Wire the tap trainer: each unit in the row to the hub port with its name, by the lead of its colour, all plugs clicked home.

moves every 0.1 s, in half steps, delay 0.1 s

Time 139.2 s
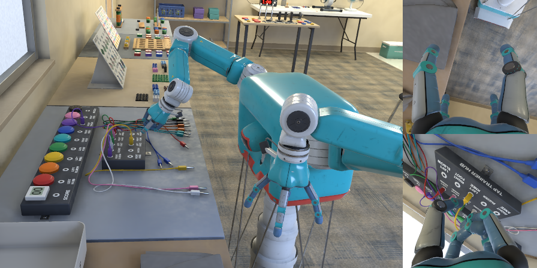C524 R460653594445581518480508402023t500476623i488500596m500512622r518500576e490582651 L552620427500600500530500595126t500573623i573500623m500427623r427500623e622582416

R507476496487522469500m500502501
R507476499487522469500
R508478501487522472500
R511480504485522473500
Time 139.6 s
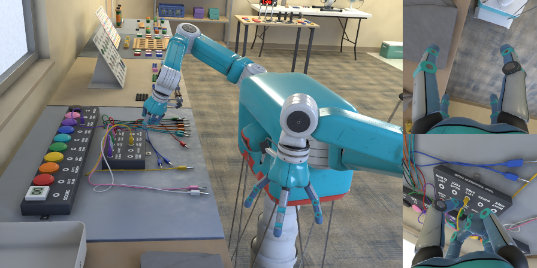C524 R462648593468593518466506406025t500476623i488500596m500515623r518500576e492579652 L552620427500600500530500595126t500573623i573500623m500427623r427500623e622582416

R514486504484522472500
R515496508482522473500
R513506510484522475500
R513512512482522476500
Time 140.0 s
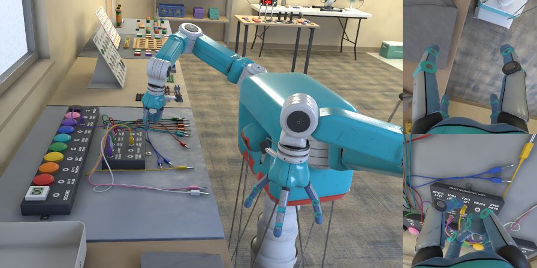C524 R465647594490599510452504413025t500476623i488500596m500515623r518500576e493579655 L552620427500600500530500596126t500573623i573500623m500427623r427500623e622582416

R512514511479522476500
R509516511479524476500
R508516512479524478500e514516525
R508518512478522480500e516514525
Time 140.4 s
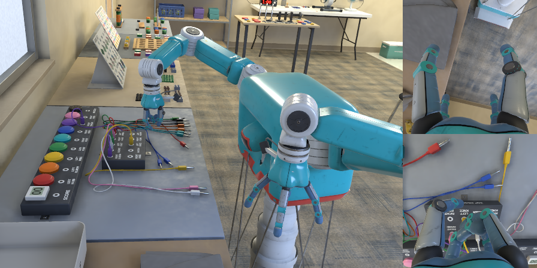C524 R468650596509600497438503422025t500476623i488500596m500515623r518500576e495583660 L552620427500600500530500596126t500573623i573500623m500427623r427500623e622582416

R508518512476522478500
R508518512476522478500
R508518512476524481500
R509520511474522482500
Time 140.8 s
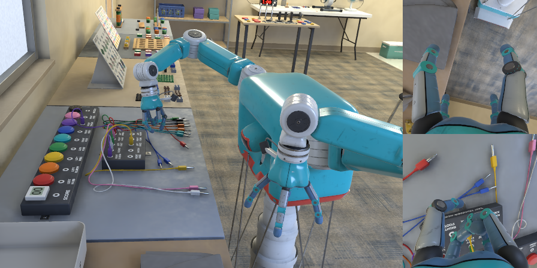C524 R469655598522595477426502433025t500476623i488500596m500515623r518500576e499587666 L552620427500600500530500596126t500573623i573500623m500427623r427500623e622582416

R508520509473522484500
R508520509473522484500
R509520508474524485500
R509522508473524486500
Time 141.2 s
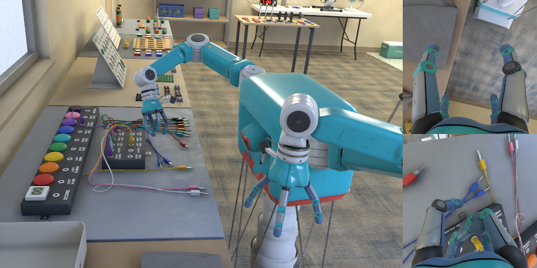C524 R471659599528585456415500447025t500476623i488500596m500515623r518500576e503592672 L552620427500600500530500596126t500573623i573500623m500427623r427500623e622582416

R510524505473522486500
R510534502477518491500
R512540498482514494500
R510530497490508495500
